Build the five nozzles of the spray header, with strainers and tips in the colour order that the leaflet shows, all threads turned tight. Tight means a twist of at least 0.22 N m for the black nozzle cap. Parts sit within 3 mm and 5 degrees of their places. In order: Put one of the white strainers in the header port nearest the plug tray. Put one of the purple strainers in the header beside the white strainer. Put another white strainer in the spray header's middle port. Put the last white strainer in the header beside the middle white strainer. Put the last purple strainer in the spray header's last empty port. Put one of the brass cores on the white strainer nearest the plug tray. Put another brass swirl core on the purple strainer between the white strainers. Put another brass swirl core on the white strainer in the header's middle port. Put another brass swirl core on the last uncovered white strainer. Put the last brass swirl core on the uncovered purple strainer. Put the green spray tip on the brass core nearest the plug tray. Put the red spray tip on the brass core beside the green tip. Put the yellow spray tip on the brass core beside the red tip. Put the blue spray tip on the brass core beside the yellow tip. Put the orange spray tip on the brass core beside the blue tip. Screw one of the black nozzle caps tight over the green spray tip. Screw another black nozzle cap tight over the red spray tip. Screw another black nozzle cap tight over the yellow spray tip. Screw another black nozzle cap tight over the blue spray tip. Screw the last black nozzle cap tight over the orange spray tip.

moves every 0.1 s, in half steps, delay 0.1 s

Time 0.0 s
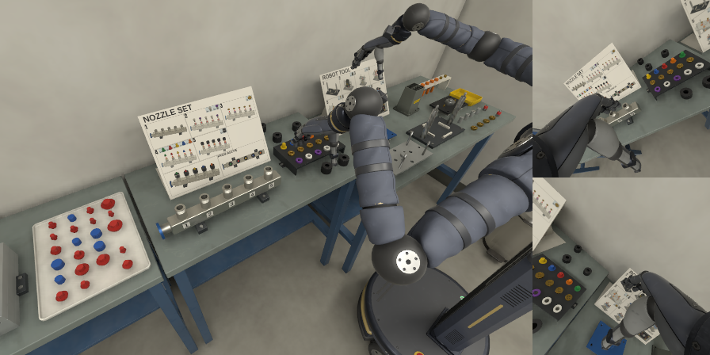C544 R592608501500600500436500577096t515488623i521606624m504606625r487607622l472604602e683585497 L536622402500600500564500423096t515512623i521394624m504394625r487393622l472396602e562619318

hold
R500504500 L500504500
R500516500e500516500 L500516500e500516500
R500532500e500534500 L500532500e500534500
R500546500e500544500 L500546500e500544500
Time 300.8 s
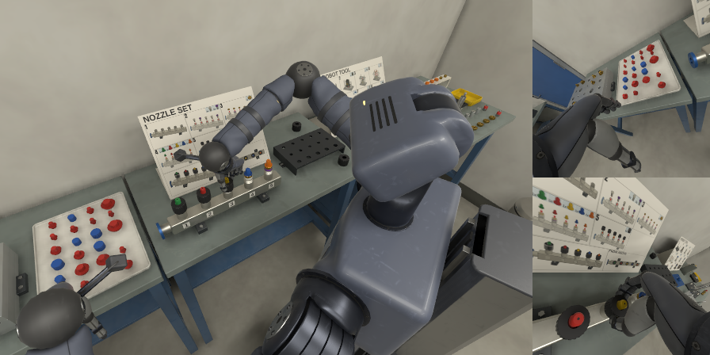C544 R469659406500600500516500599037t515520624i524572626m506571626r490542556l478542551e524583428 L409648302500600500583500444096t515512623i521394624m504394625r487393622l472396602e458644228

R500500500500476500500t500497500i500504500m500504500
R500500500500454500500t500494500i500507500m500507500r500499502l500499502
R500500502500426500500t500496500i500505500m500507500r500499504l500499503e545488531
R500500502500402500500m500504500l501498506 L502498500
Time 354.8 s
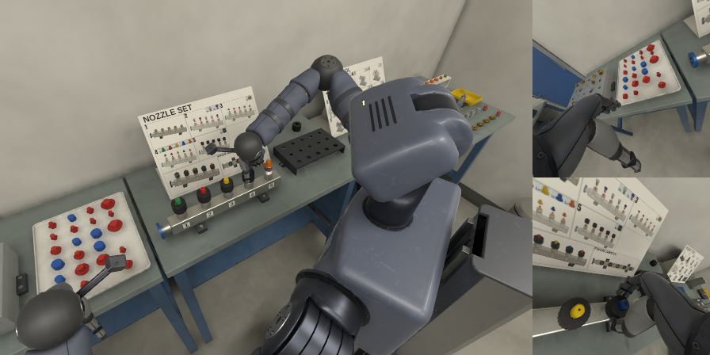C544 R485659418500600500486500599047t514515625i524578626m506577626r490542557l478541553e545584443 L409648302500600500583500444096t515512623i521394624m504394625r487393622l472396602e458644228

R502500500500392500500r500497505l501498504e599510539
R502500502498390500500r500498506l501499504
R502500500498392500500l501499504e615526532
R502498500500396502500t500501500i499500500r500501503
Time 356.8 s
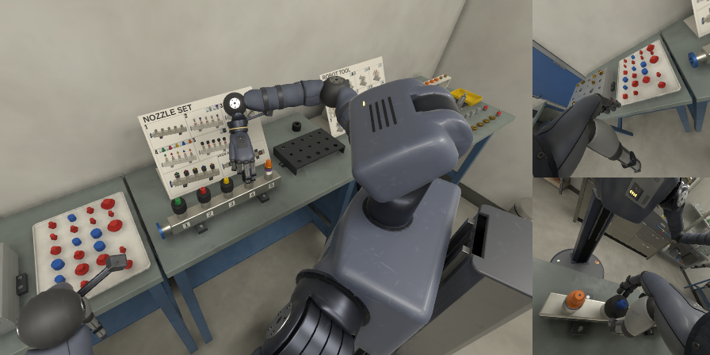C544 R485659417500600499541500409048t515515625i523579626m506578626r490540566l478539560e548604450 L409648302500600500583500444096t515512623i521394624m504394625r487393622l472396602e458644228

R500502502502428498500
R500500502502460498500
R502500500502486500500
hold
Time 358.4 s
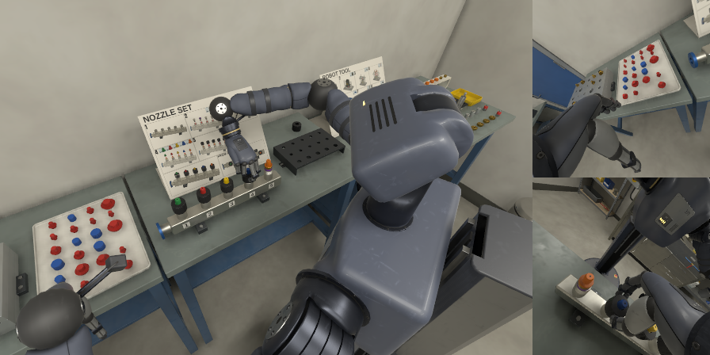C544 R485659417500600500553500415034t515522624i524571626m507571625r490540563l479539558e545604448 L409648302500600500583500444096t515512623i521394624m504394625r487393622l472396602e458644228

R500500502500598500500t502518496r500500497
R502500502500608500500t502519496i499490498m499490497l500500498e595494527
R502500502500610502500t502520495i498489498m500489497r500500497l500500498
R500500502500612502500l500500498e601488515
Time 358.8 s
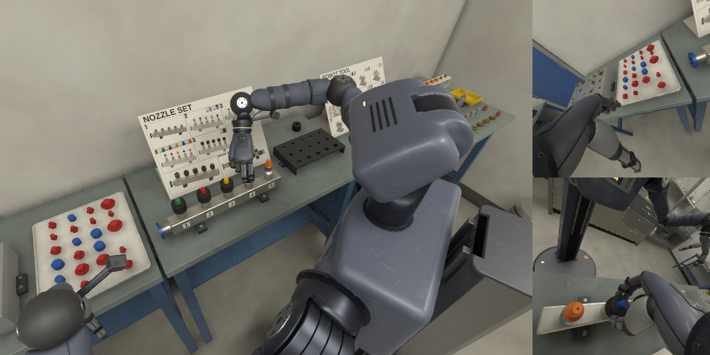C544 R485659417501600501480501402034t515522624i524571626m506571625r490540560l479539555e563603454 L409648302500600500583500444096t515512623i521394624m504394625r487393622l472396602e458644228

R500500502500610502500r500501497l500501498
R500500500500598502500l500501498e568466498
R500500500500586502500
R500500500500578500500i499489497r499501498l500501499
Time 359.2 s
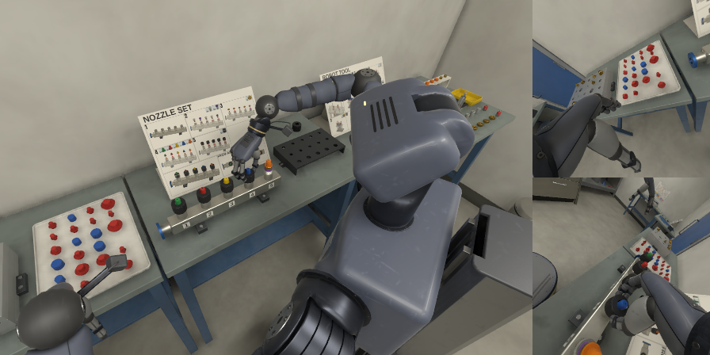C544 R485659417500600500420500440034t515522624i524570626m507570625r490541558l479540552e578597454 L409648302500600500583500444096t515512623i521394624m504394625r487393622l472396602e458644228

R500500500500572500500e520462491
R502500500500570500500e512472494
R502500500500568500500t503521495r500502499l500501499e504498500
R502500500500572498500e492522506
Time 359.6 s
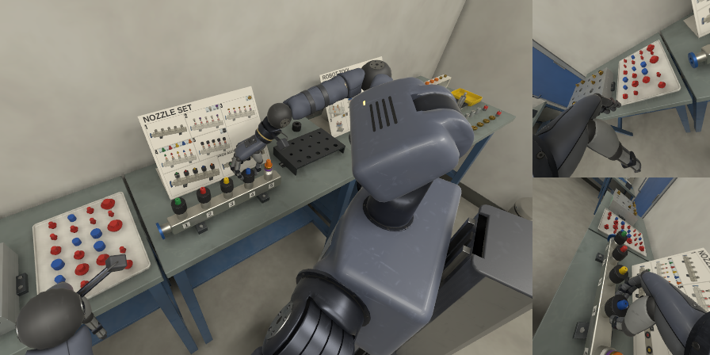C544 R485659417500600500401500487034t515522624i524570625m507570626r490542556l478541552e581593453 L409648302500600500583500444096t515512623i521394624m504394625r487393622l472396602e458644228

R500500500500580500500e474524507
R500500500500586500500
R500500500500594500500
R500500500500604498500e403476485
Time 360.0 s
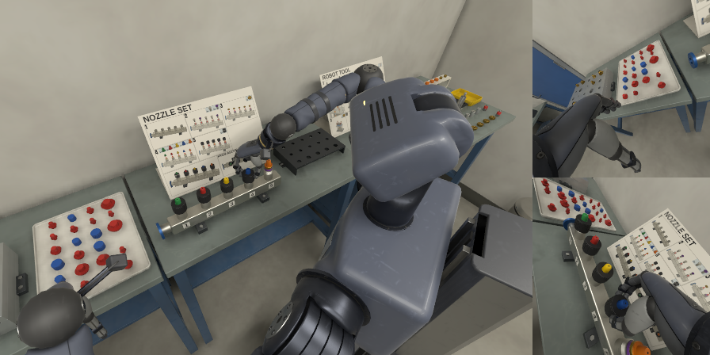C544 R485659418500600499412500547034t516522624i524570625m507570626r490543556l478542551e572595453 L409648302500600500583500444096t515512623i521394624m504394625r487393622l472396602e458644228

R500500500502610498500
R500500500502608498500e385476468
R500500500502596498500
R500500500502584498500
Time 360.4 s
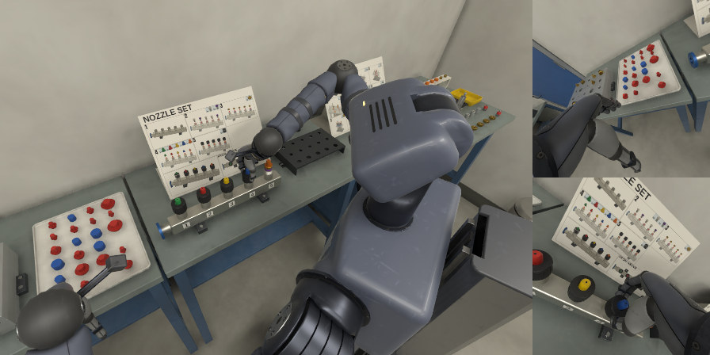C544 R485659417499600500467500595033t513522624i524569625m507571626r490543556l478542551e550590448 L409648301500600500583500444096t515512623i521394624m504394625r487393622l472396602e458644228

R502500500500568498500t507521495i498491498m499489496e441500476
R504500500500554498500e457486475
R504498500500544498500t511521495m498488496e469474475
R504498500500536500500e475472475
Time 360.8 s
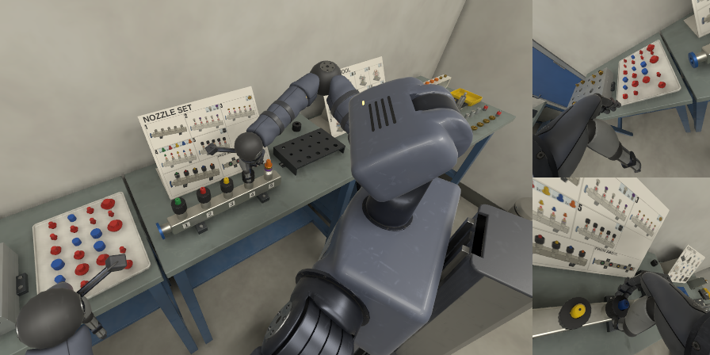C544 R485659417499600500508500600033t510522624i524568625m507572626r490543556l478542551e541588442 L409648302500600500583500444096t515512623i521394624m504394625r487393622l472396602e458644228

R506498500500522500500t513521495m498487496
hold
hold
hold
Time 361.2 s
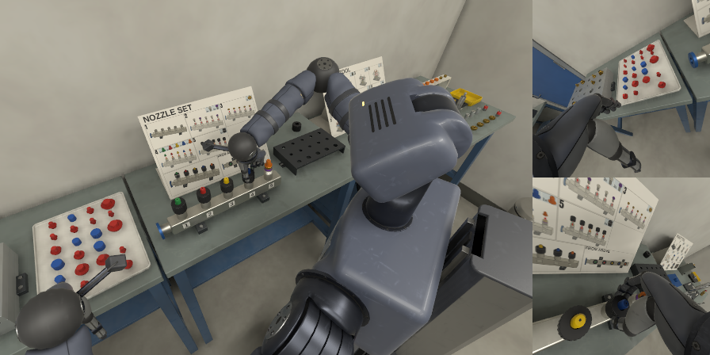C544 R485659418499600500517500599032t511522624i525568625m506570626r490543556l478542551e539586441 L409648302500600500583500444096t515512623i521394624m504394625r487393622l472396602e458644228

R502500500500512498500t514521494i497491497
R502500500500522498500e486488486
R502500500500530500500e483478481
R502498500500534500500
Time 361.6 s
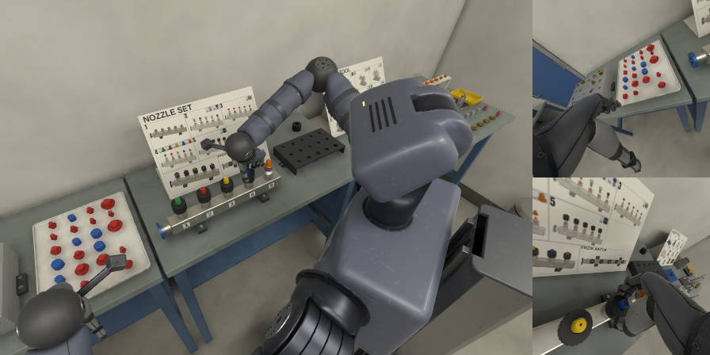C544 R485659418500600501529500596032t512522624i525568625m506570626r490543556l478542551e537583438 L409648302500600500583500444096t515512623i521394624m504394625r487393622l472396602e458644228

R504498500498532500500e486496488
R504498500498526500500e488488486
R504498500500522500500
R504498498500520500500e490488486
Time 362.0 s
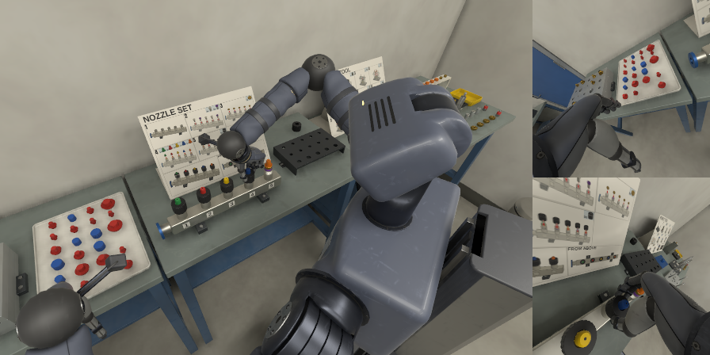C544 R485659418499600500545500589032t511522624i525568625m506571626r490543556l478542551e534582436 L409648302500600500583500444096t515512623i521394624m504394625r487393622l472396602e458644228

hold
hold
hold
R502498500500506500500t507511498i498494499m500494498
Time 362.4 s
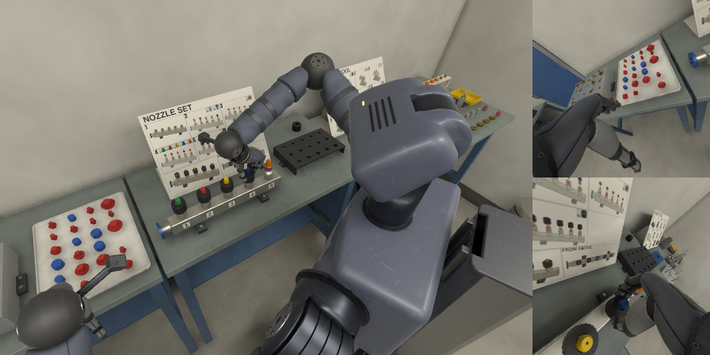C544 R485659417500600500549500587033t513522624i525570625m506570626r490543556l478542551e534580435 L409648302500600500583500444096t515512623i521394624m504394625r487393622l472396602e458644228

Rt498500500i501499500m500501500
Rt498499500i501501500m500503500
Rt500498500i501502500m500504500
R500500500t501497500i500503500m500504500
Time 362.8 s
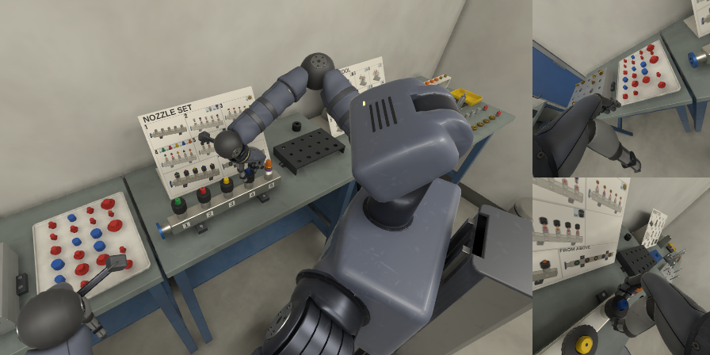C544 R485659418500600500551500586037t510520624i526571625m506572626r490543556l478542551e534580435 L409648302500600500583500444096t515512623i521394624m504394625r487393622l472396602e458644228

R500498500t502493500i500508500m500508500r500499502l500499501
R500488500500494500500t503491500i499510500m500509500r500496503l501497503
R500474500500484500500t503493500r500499505l500499504
R502460500500474500500t502497500i499505500r500499504l501499503
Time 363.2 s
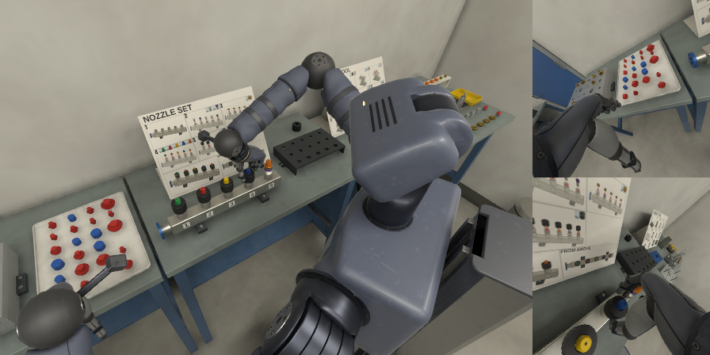C544 R485656418500600500546500589055t513512624i525580625m506582626r490540559l478540553e535579435 L409648302500600500583500444096t515512623i521394624m504394625r487393622l472396602e458644228

R504450502500466500500t502500500i499502500r500502505l500501504
R511454520500462500500r500499505l501499504
R519464541500462500500r500499505l501499504
R532476569500464500500e591494537
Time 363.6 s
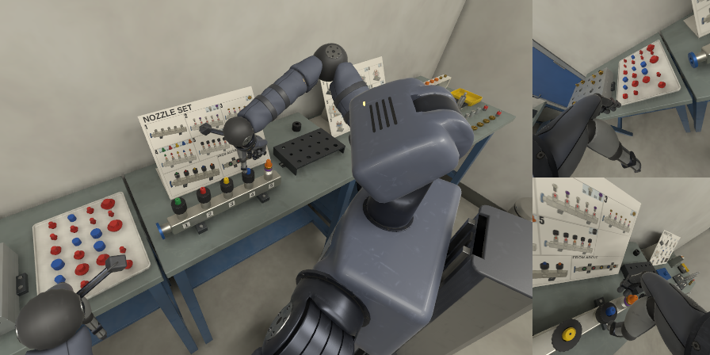C544 R487647422499600500522500598056t515511624i524582625m506583626r490540565l479539558e546575439 L409648301500600500583500444096t515512623i521394624m504394625r487393622l472396602e458644228

R543486589500464500500e609506543
R547494595500462500500e619520544
R547498595500462500500e621534538
R547500597500464500500
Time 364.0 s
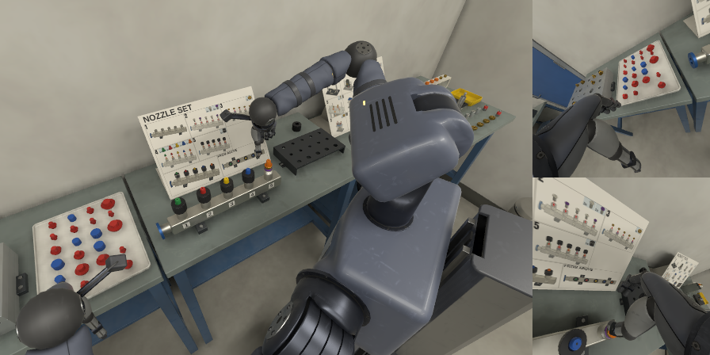C544 R496645441499600500494500600056t515512624i524582625m506583626r490540566l479539559e570578448 L409648302500600500583500444096t515512623i521394624m504394625r487393622l472396602e458644228

R547504597500464500500e621568526
R547506595502462500500e615574516
R547510597502462500500e606572505
R545510597502462500500e594574497
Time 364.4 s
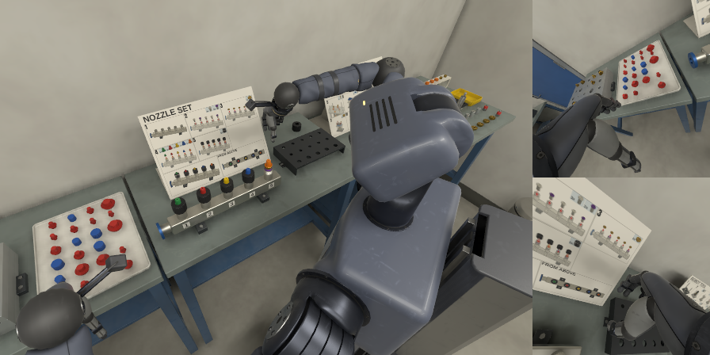C544 R506647462500600499467501594056t515512624i524582625m506583626r490540566l479539559e595593451 L409648302500600500583500444096t515512623i521394624m504394625r487393622l472396602e458644228

R545512595502464500500
R547516595500464500500
R547516595500462500500
R547518595502462500500
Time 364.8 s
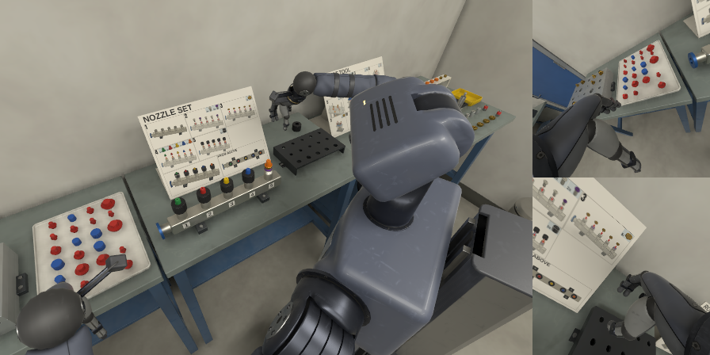C544 R515650482500600499443501582056t515512624i524582625m506583626r490540566l479539559e610605449 L409648302500600500583500444096t515512623i521394624m504394625r487393622l472396602e458644228

R545520593502462500500
R545524593500462500500
R545526593500462502500
R545532593502462502500
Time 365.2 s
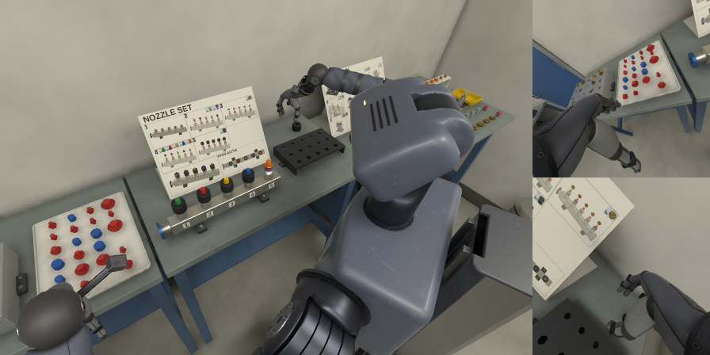C544 R525655502500600499423501563056t515512624i524582625m506583626r490540566l479539559e613609448 L409648302500600500583500444096t515512623i521394624m504394625r487393622l472396602e458644228

R543536591502462500500
R541544585502462500500
R536552577502462500500e439494524
R526556557502464500500e437502520
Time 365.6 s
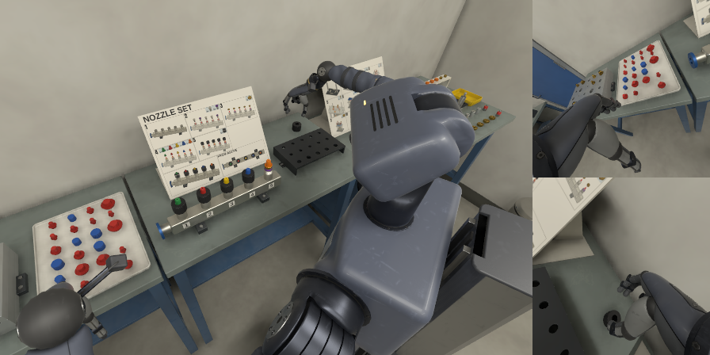C544 R534664520500600499408501540056t515512624i524582625m506583626r490540566l479539559e604608451 L409648302500600500583500444096t515512623i521394624m504394625r487393622l472396602e458644228

R515552538502464500500e435514518
R509544516502470500500
R502532504502478500500
R502520500500488500500
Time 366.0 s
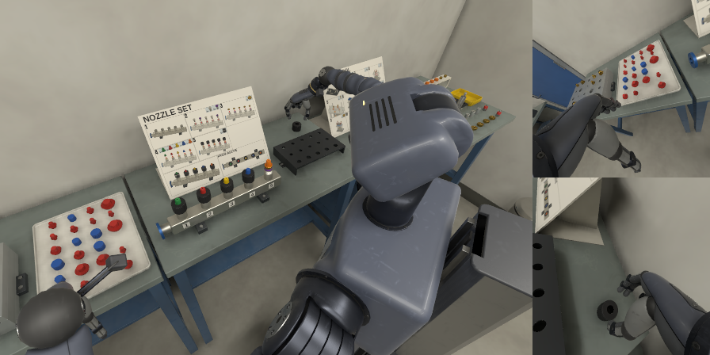C544 R536674525500600500402500519056t515512624i524582625m506583626r490540566l479539559e593611454 L409648302500600500583500444096t515512623i521394624m504394625r487393622l472396602e458644228

R500512500
R500506500
hold
hold
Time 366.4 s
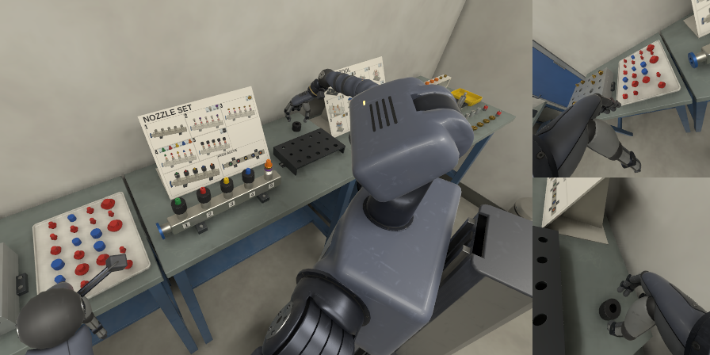C544 R536675525500600499401500517056t515512624i524582625m506583626r490540566l479539559e592612455 L409648302500600500583500444096t515512623i521394624m504394625r487393622l472396602e458644228

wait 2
R500508500
R500518500
R500526500
R500528500
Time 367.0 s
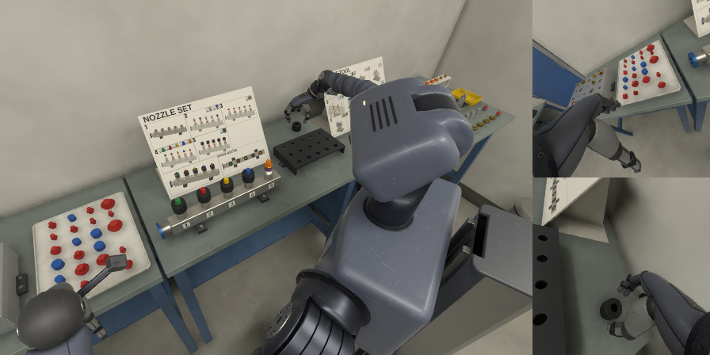C544 R536677525500600499402500517056t515512624i524582625m506583626r490540566l479539559e591613455 L409648302500600500583500444096t515512623i521394624m504394625r487393622l472396602e458644228

R500524500
R500518500
R500510500
hold
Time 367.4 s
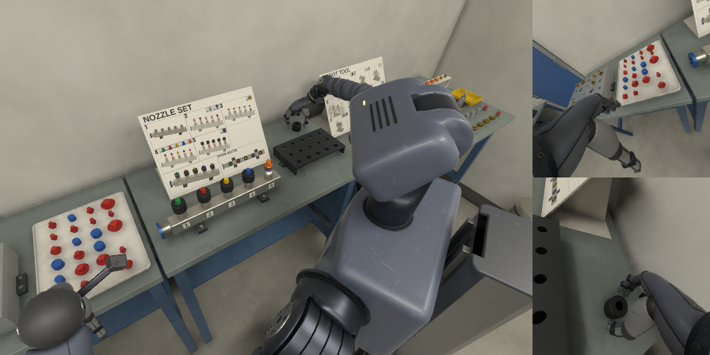C544 R536683525500600499401500517056t515512624i524582625m506583626r490540566l479539559e590616455 L409648302500600500583500444096t515512623i521394624m504394625r487393622l472396602e458644228

hold
hold
Rt500505500i500495500m500494499
hold
Rt500505500i500495500m500495500
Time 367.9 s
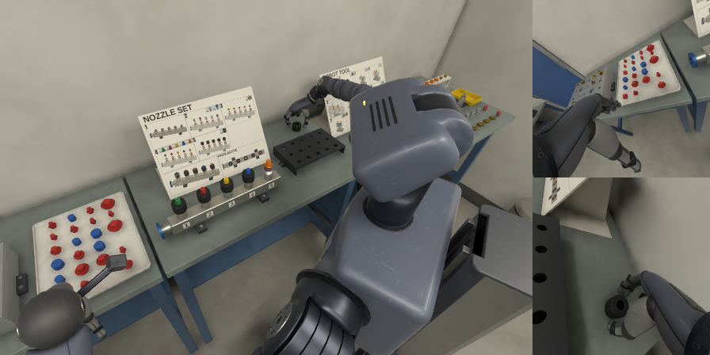C544 R536683525500600499401500517049t515515624i524579625m506578625r490540566l479539559e590616455 L409648302500600500583500444096t515512623i521394624m504394625r487393622l472396602e458644228

Rt500504500i500495500m500495500
Rt500504500i500495500m500496500
Ri500495500m500495500
Rt500504500i500495500m500495500
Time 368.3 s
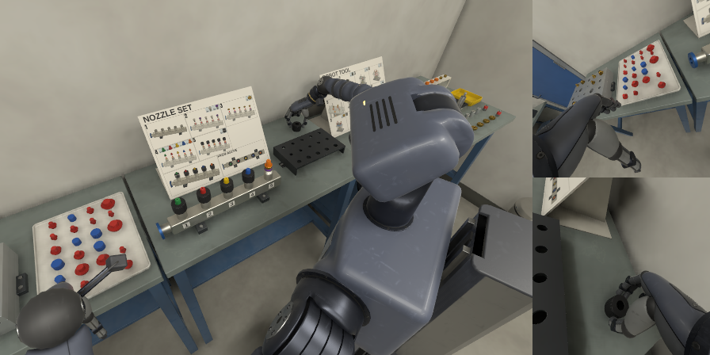C544 R536683525500600499401500517039t515519624i524573625m506573625r490540566l479539559e590616455 L409648302500600500583500444096t515512623i521394624m504394625r487393622l472396602e458644228

Ri500495500m500495500
Rt500499500i500495500m500495500
Rt500503500i499499500m500499500
Rt501512498i499496499m500496498r500500498l500501498
Rt501521495i499494498m500494497r500500497l500500497
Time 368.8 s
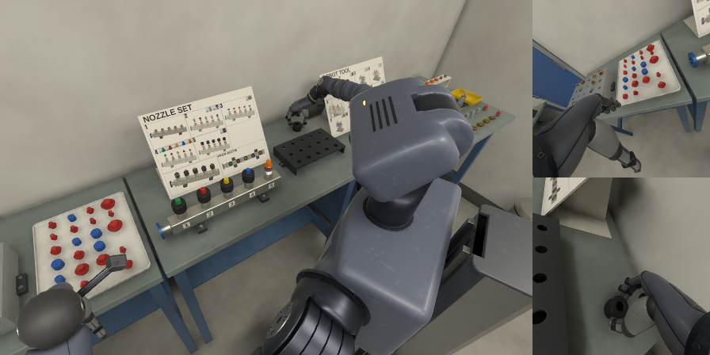C544 R536683525500600499402500517036t515519624i524570626m506570626r490540566l479539559e590616455 L409648302500600500583500444096t515512623i521394624m504394625r487393622l472396602e458644228

R500496500500496500500t501521495i499492498m500492497l501500497
R500486500500490500500t501521495i499489497m500490497r500500497l501500497
R500474500502482500500t501519496r500500497
R500464500502472500500l500500498
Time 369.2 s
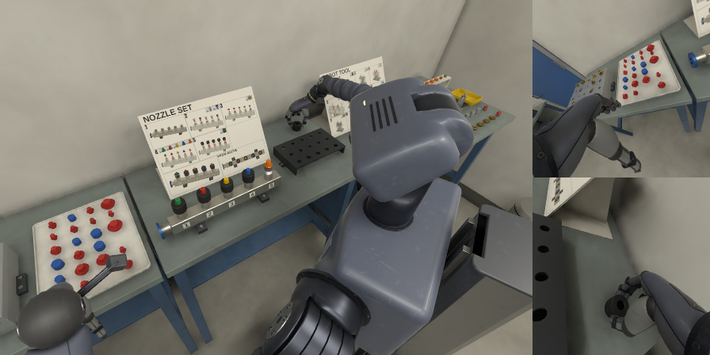C544 R536681525500600499401500512033t515522624i524570625m506570625r490540562l479539556e588615455 L409648302500600500583500444096t515512623i521394624m504394625r487393622l472396602e458644228

R498452494500466500500r500500497l500500498
R493438484498466500500
R489428468498466500500t502520495i498490498r500501497l500501498
R482424447500466500500
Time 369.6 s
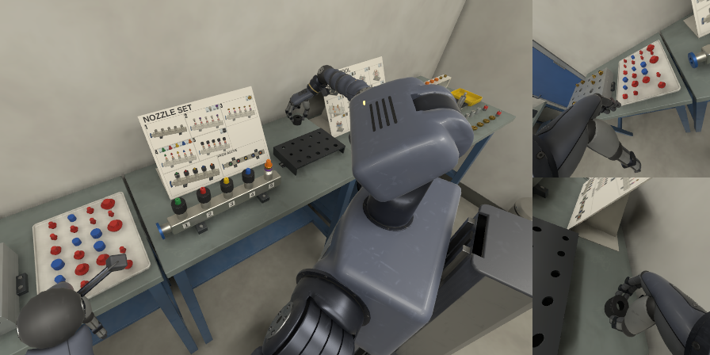C544 R535670523500600500401500488033t515522624i524570625m506570625r490540559l479539553e582612456 L409648302500600500583500444096t515512623i521394624m504394625r487393622l472396602e458644228

R478428429500466500500
R473436419500466500500r500501498l500501499
R469446415498466500500
R467454411498466500500
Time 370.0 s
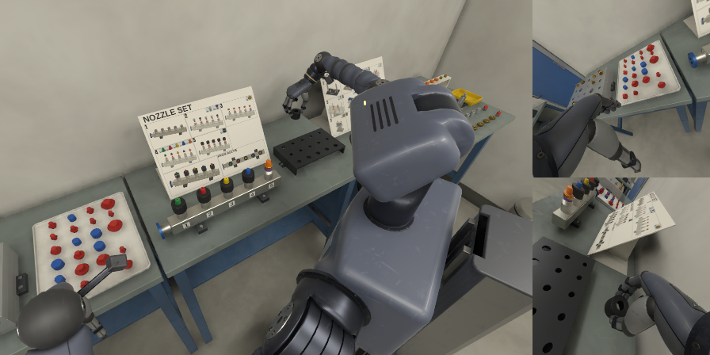C544 R530655508500600501407500464033t515522624i524570625m506570625r490541557l479541552e593606454 L409648302500600500583500444096t515512623i521394624m504394625r487393622l472396602e458644228

R465458407498466500500r499501499l500501499
R467462405498466500500
R467466403498466500500
R465470403498466500500
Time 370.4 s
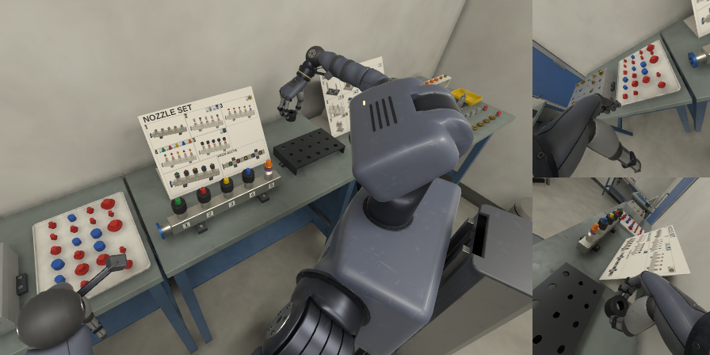C544 R523646488500600501419500442033t515522624i524570625m506570625r490542556l478542551e598605453 L409648302500600500583500444096t515512623i521394624m504394625r487393622l472396602e458644228

R463474403498466500500
R463478401498466500500e490484500
R465480401498466500500
R465480401498466500500
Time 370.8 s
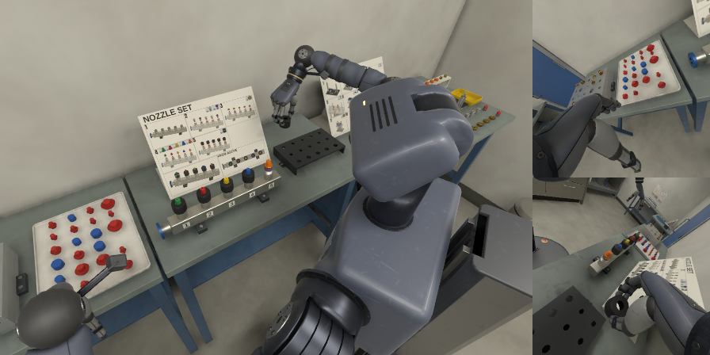C544 R516641467500600500436500423033t515522624i524570625m506570625r490542556l478542551e596603453 L409648302500600500583500444096t515512623i521394624m504394625r487393622l472396602e458644228

R465484399498466500500
R465490399500466500500
R465494401500466500500
R465500401498466500500e456482503
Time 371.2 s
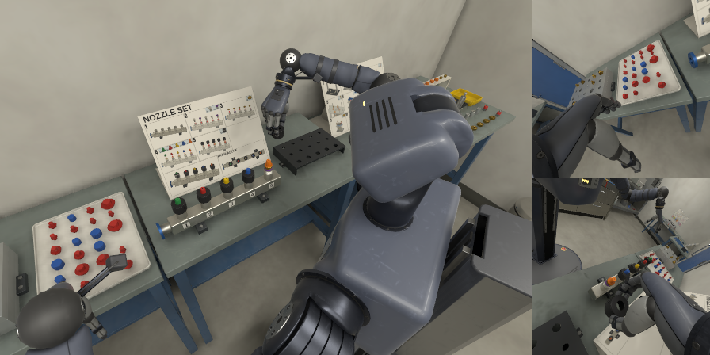C544 R508638446500600501458501409033t515522624i524570625m506570625r490542556l478542551e589601454 L409648302500600500583500444096t515512623i521394624m504394625r487393622l472396602e458644228

R469508413498466500500
R476518435498466500500
R485526462498470500500
R494526486498476500500
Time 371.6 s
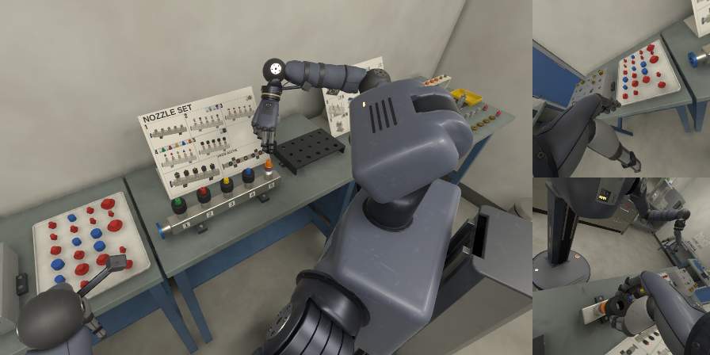C544 R502641429501600500482500402033t515522624i524570625m506570625r490542556l478542551e580599454 L409648302500600500583500444096t515512623i521394624m504394625r487393622l472396602e458644228

R500522498500486500500
R502514500
R502508500
hold
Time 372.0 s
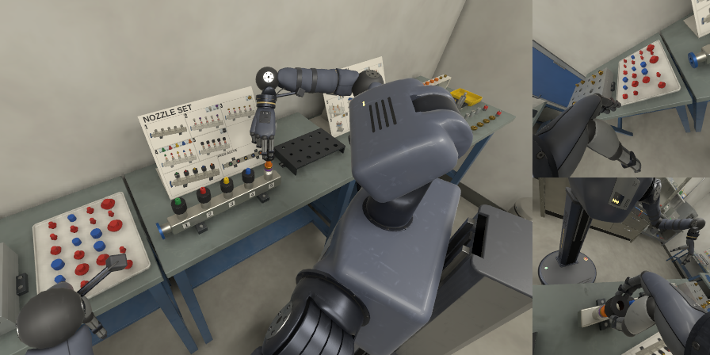C544 R502645428501600500490500400033t515522624i524570625m506570625r490542556l478542551e578601455 L409648302500600500583500444096t515512623i521394624m504394625r487393622l472396602e458644228

hold
hold
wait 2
R500508500
R500518500
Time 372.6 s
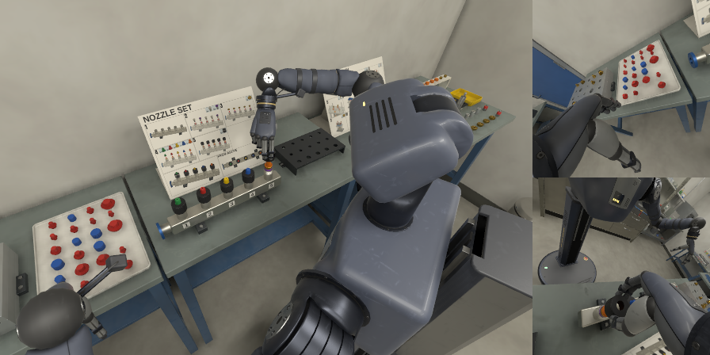C544 R502646429500600500490500401033t515522624i524570625m506570625r490542556l478542551e578601455 L409648302500600500583500444096t515512623i521394624m504394625r487393622l472396602e458644228

R500528500
R500532500
R500534498
R500532498
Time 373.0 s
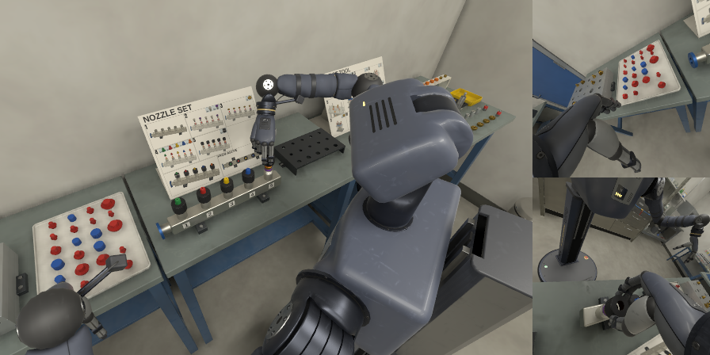C544 R502652429501600500490500401033t515522624i524570625m506570625r490542556l478542551e578603455 L409648302500600500583500444096t515512623i521394624m504394625r487393622l472396602e458644228

R502526500e498500500
R500520500
R500514500
R500512500
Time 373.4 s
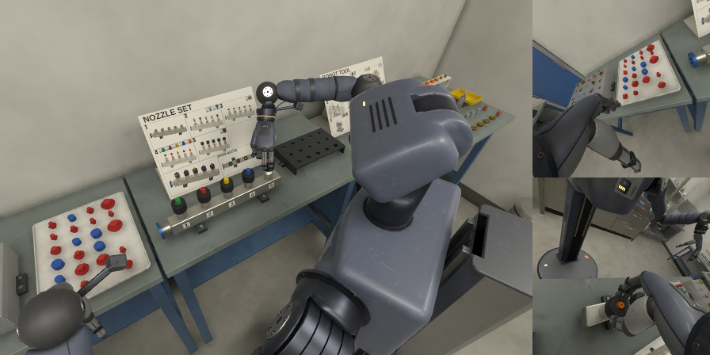C544 R502657428501600500490500401033t515522624i524570625m506570625r490542556l478542551e578604455 L409648302500600500583500444096t515512623i521394624m504394625r487393622l472396602e458644228

R500508500
R500506502
hold
hold
R500504502500522500500
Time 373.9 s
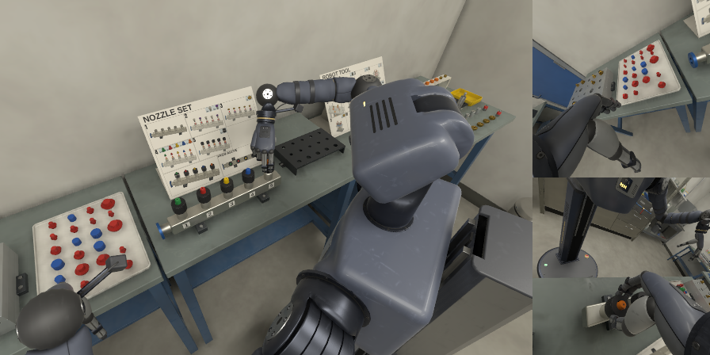C544 R502658428500600500490500401033t515522624i524570625m506570625r490542556l478542551e578604455 L409648301500600500583500444096t515512623i521394624m504394625r487393622l472396602e458644228

R500504502500548500500
R502502502500578500500
R502504502500600500500
R502504502500604502500e588504485
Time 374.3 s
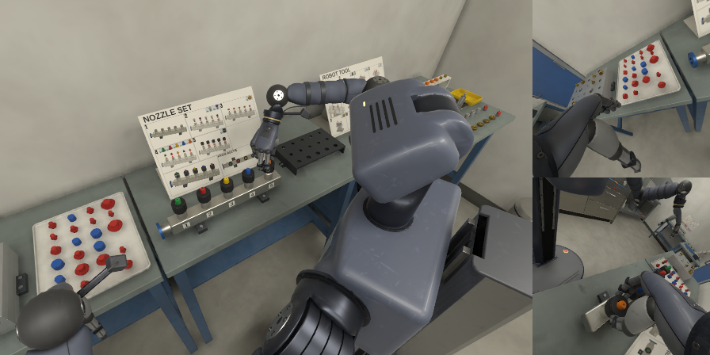C544 R502658428501600500442501418033t515522624i524570625m506570625r490542556l478542551e591606454 L409648302500600500583500444096t515512623i521394624m504394625r487393622l472396602e458644228

R502502502500598502500
R502502502500592500500
R500502502500586500500
R500502502500582502500
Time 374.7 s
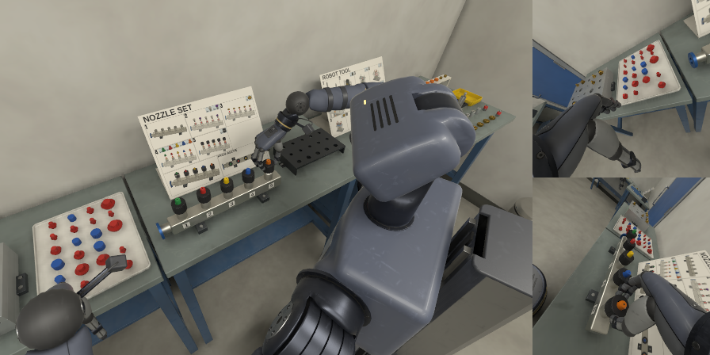C544 R502658428501600500404501472033t515522624i524570625m506570625r490542556l478542551e602606452 L409648302500600500583500444096t515512623i521394624m504394625r487393622l472396602e459644228

R502502502500582500500
R502502500500584500500e486488502
R500502500500586500500
R500502500500590500500
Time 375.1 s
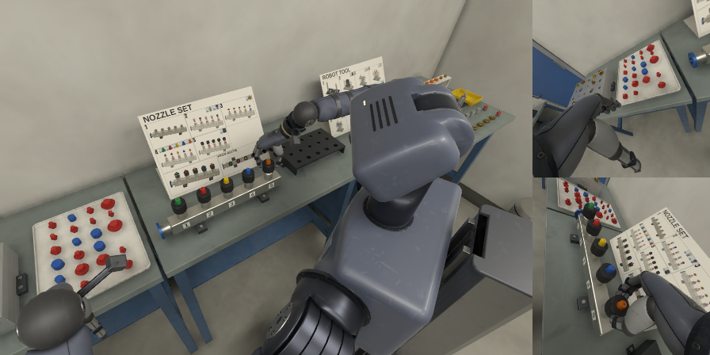C544 R502658428500600499405500532033t515522624i524570625m506570625r490542556l478542551e600604452 L409648302500600500583500444096t515512623i521394624m504394625r487393622l472396602e458644228

R500502500500596500500
R500502500502602500500
R500502500502608498500e372464506
R500500500500612498500
